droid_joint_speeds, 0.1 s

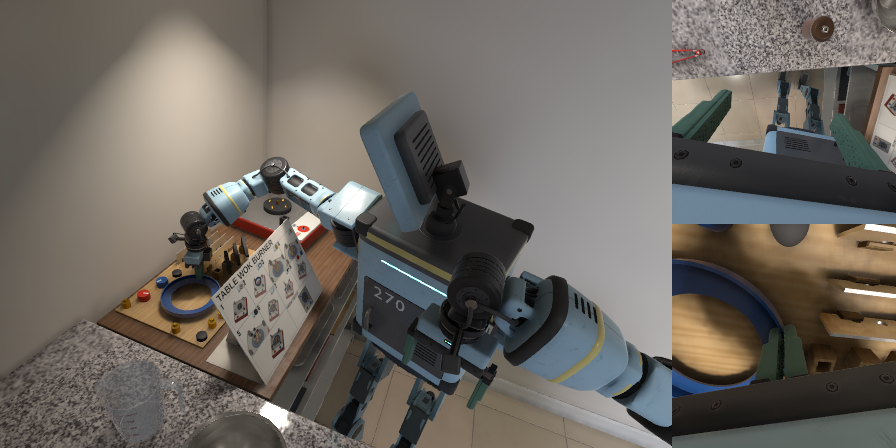R joints 75 102 -92 87 -83 64 36, 233 -692 923, 0 0 -100, -79 -61 0, 4. L joints 134 41 -84 112 125 -105 78, 326 165 1287, 0 0 -100, 0 -100 0, 110. Torso joints 506. Base. Camera 775 233 1825, -69 -48 -54, -62 77 10

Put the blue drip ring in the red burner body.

[0.28, 0.36, 0.24, 0.16, -0.04, 0.54, -1.01, 1.00, -0.02, -0.01, -0.01, -0.01, -0.01, 0.01, 0.00, 0.00, 0.003, 0.000, 0.000, 0.00]
